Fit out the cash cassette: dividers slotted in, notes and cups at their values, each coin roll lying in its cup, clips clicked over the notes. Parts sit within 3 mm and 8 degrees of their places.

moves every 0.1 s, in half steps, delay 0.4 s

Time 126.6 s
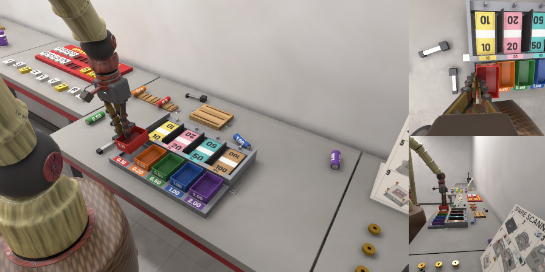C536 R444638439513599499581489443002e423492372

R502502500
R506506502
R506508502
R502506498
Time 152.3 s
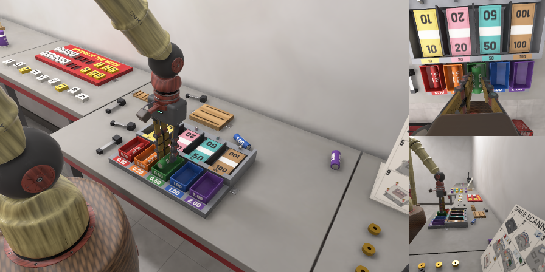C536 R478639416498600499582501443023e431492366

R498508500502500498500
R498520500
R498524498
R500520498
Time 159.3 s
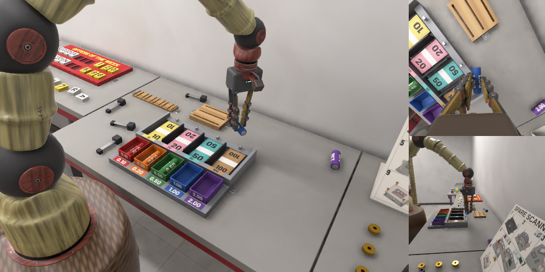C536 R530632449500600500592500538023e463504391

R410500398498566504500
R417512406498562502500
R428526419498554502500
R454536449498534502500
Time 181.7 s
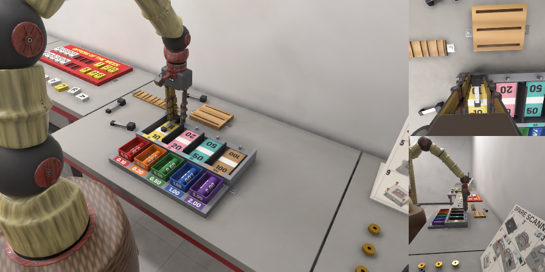C536 R481646475500600500582500443033e446506405

hold
R498480498
R496460498502500500503
R486432505
R467422514498500502500
R437442539498498502500
R408478559
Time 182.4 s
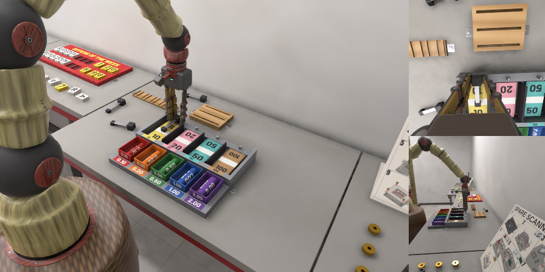C536 R481645475500600500582500443033e445505404

R393498568500496500500
R391500570500496500500
R393498566500496502500
R392500564502496502500
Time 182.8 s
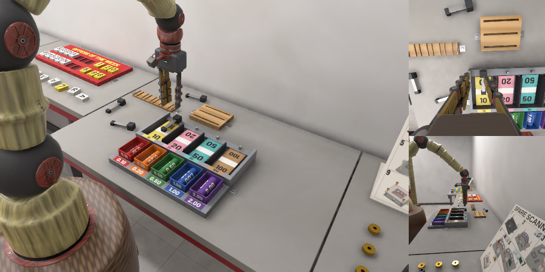C536 R474631480500600501582500443036e440501401

R393500566502496502500
R395500566502496502500
R402512561502496502500
R418528550
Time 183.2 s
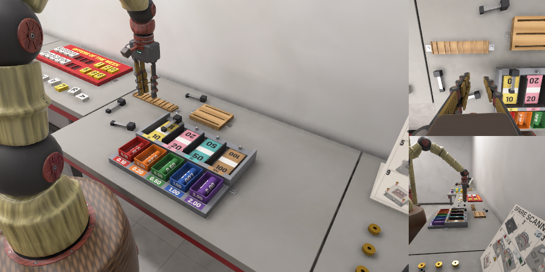C536 R451632495501600499584499446036e432504409

R448536530500498502500
R479532512
R496518500
hold
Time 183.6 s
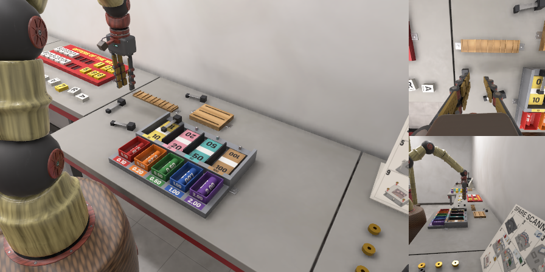C536 R432632508501600500585499448036e424509419

R500498496
hold
hold
hold
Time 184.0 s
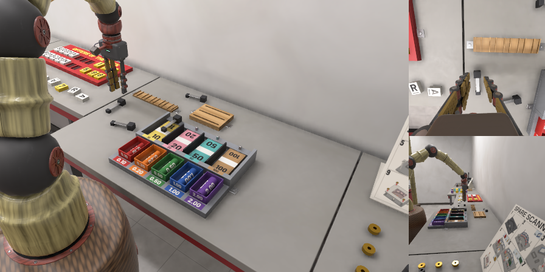C536 R423640514500600499586500449036e421513424

R502510498
R502528498
R502548498
R500554500502500500477
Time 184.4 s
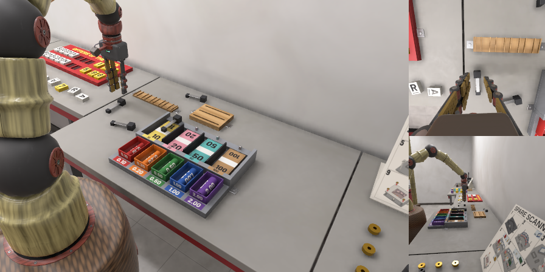C536 R423640514500600500586500449036e421513424

R500544498
R498526496
R500508496
R500500496
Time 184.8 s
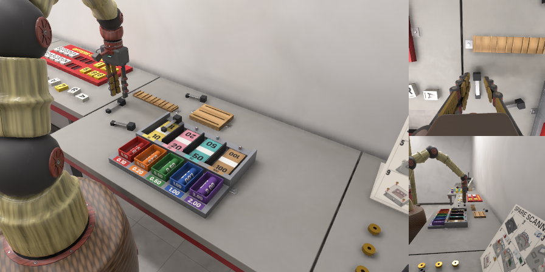C536 R423646514500600499586500449036e422516427

hold
hold
hold
hold
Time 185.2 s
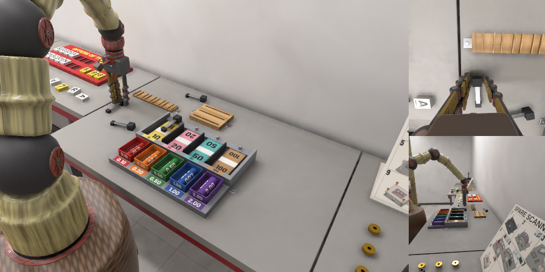C536 R423653514500600500586500449036e422519430

R500480496
R500460496
R500426498
R504408494
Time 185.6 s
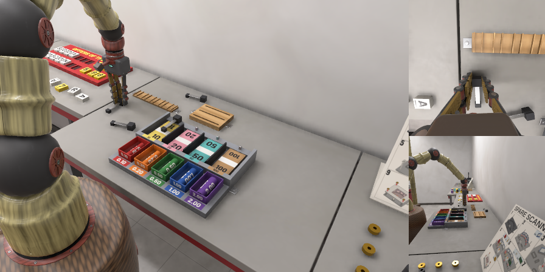C536 R423654514500600500586500449024e422519430

R530408476
R561430455498502500500
R590462437
R605488428498502500500
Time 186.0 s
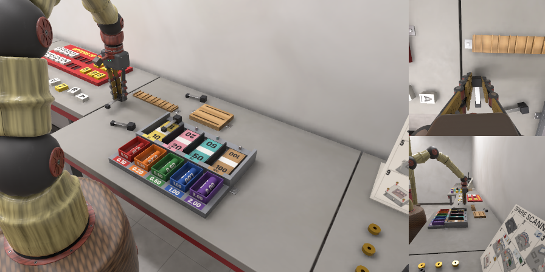C536 R423646514500600501586501449023e422516426

R609500424498504500500
R609498426
R607498424
R609500424498502498500
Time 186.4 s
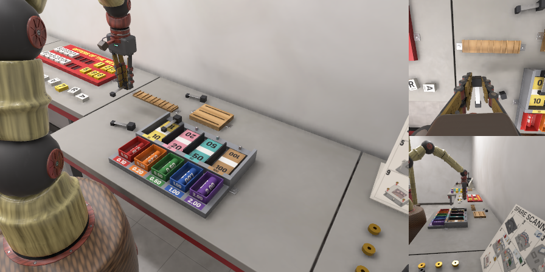C536 R435631506499600501585501448023e426507416

R609500424498504498500
R609498424
R609498424500504498500
R607502426
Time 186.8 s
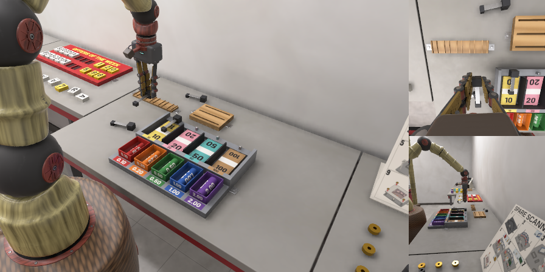C536 R455632492498600500585502447023e435503406

R597516433
R582532444498502496500
R549542464
R519538487
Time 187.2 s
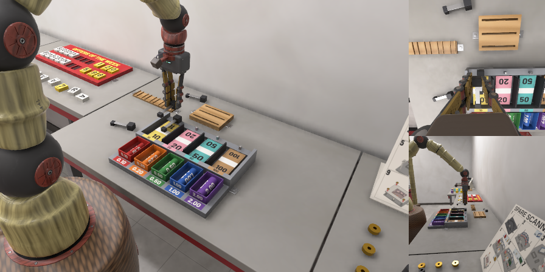C536 R481632475498600500583502444023e443501398

R502522496500500498500
R498506498
hold
hold
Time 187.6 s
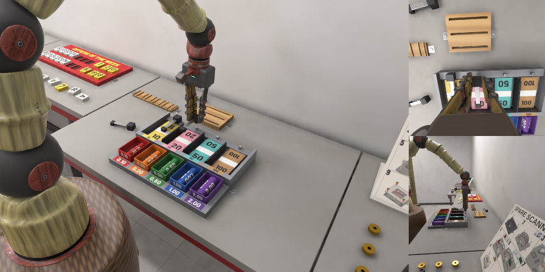C536 R498638463498600500582501443023e451503397

R500502498
R498506500502500498500
R498510500
R498508498
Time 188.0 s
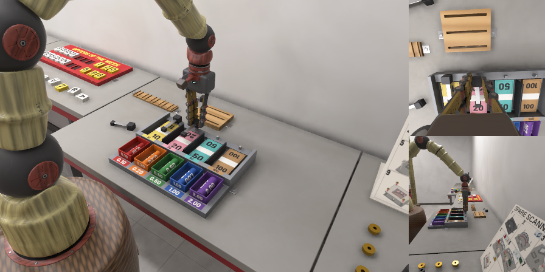C536 R498642463499600499582500443023e452504398

hold
hold
R500498496
hold
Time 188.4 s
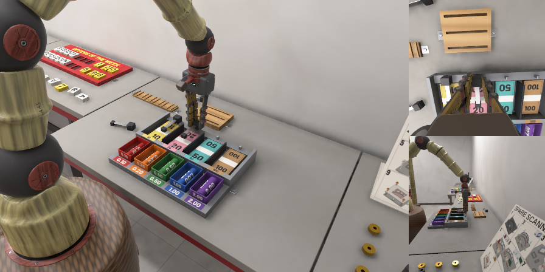C536 R498643463500600500582500443023e452504398

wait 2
R498506498
R498514498
R500518498
R500518496
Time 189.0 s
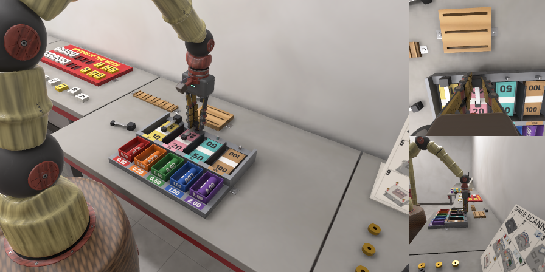C536 R498644463500600500582500443023e452505399

R500522496
R498524496
R498526496
hold
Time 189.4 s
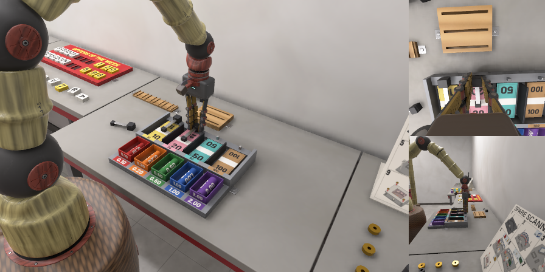C536 R498646463500600500582500443023e453506400

hold
R498514496
R498504496
R498498496
